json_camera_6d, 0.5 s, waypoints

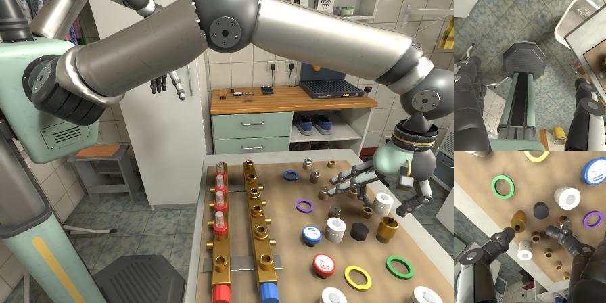R 328 111 483, 4 85 52, -88 -21 42, 43, tips 0 -31 145, 23 103 129, 0 30 146, -23 103 129. L -211 -218 844, 4 85 52, 72 34 -61, 126, tips 0 76 145, 23 -74 147, 0 -74 147, -23 -74 147. Base. Camera 482, -4 -85 -52
{"right": {"position": [0.328, 0.111, 0.483], "rotation": [-0.471, 0.475, -0.743, -0.881, -0.214, 0.422], "gripper": 0.043, "thumb": [0.000, -0.031, 0.145], "index": [0.023, 0.103, 0.129], "middle": [0.000, 0.030, 0.146], "ring": [-0.023, 0.103, 0.129]}, "left": {"position": [-0.211, -0.218, 0.844], "rotation": [0.697, -0.397, 0.597, 0.716, 0.338, -0.611], "gripper": 0.126, "thumb": [0.000, 0.076, 0.145], "index": [0.023, -0.074, 0.147], "middle": [0.000, -0.074, 0.147], "ring": [-0.023, -0.074, 0.147]}, "base": [0.000, 0.000, 0.000]}

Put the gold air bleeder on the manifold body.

{"right": {"position": [0.361, 0.125, 0.494], "rotation": [-0.441, 0.487, -0.754, -0.896, -0.194, 0.399], "gripper": 0.044, "thumb": [0.000, -0.032, 0.145], "index": [0.023, 0.103, 0.129], "middle": [0.000, 0.030, 0.146], "ring": [-0.023, 0.104, 0.129]}, "left": {"position": [-0.211, -0.217, 0.844], "rotation": [0.697, -0.396, 0.597, 0.716, 0.338, -0.611], "gripper": 0.126, "thumb": [0.000, 0.076, 0.145], "index": [0.023, -0.074, 0.147], "middle": [0.000, -0.074, 0.147], "ring": [-0.023, -0.074, 0.147]}, "base": [0.000, 0.000, 0.000]}
